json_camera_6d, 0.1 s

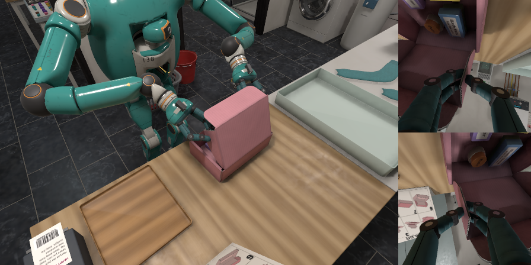R 28 10 677, 76 66 0, 61 -70 36, 0, tips 0 -8 144, 12 5 147, -12 6 147. L 199 -98 769, 36 91 -21, 87 -24 43, 0, tips 0 8 144, 12 -5 146, -12 -6 146. Base. Camera 1480, -2 -66 -75
{"right": {"position": [0.028, 0.010, 0.677], "rotation": [-0.234, 0.276, 0.932, 0.612, -0.703, 0.362], "gripper": 0.000, "thumb": [0.000, -0.008, 0.144], "index": [0.012, 0.005, 0.147], "middle": [-0.012, 0.006, 0.147]}, "left": {"position": [0.199, -0.098, 0.769], "rotation": [-0.336, 0.336, 0.880, 0.871, -0.243, 0.426], "gripper": 0.000, "thumb": [0.000, 0.008, 0.144], "index": [0.012, -0.005, 0.146], "middle": [-0.012, -0.006, 0.146]}, "base": [0.000, 0.000, 0.000]}

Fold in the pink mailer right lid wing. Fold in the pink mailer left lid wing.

{"right": {"position": [0.020, 0.014, 0.700], "rotation": [-0.065, 0.415, 0.908, 0.575, -0.728, 0.374], "gripper": 0.000, "thumb": [0.000, 0.013, 0.132], "index": [0.012, -0.012, 0.136], "middle": [-0.012, -0.013, 0.137]}, "left": {"position": [0.187, -0.092, 0.791], "rotation": [-0.245, 0.520, 0.819, 0.891, -0.213, 0.402], "gripper": 0.000, "thumb": [0.000, -0.012, 0.133], "index": [0.012, 0.012, 0.137], "middle": [-0.012, 0.012, 0.137]}, "base": [0.000, 0.000, 0.000]}
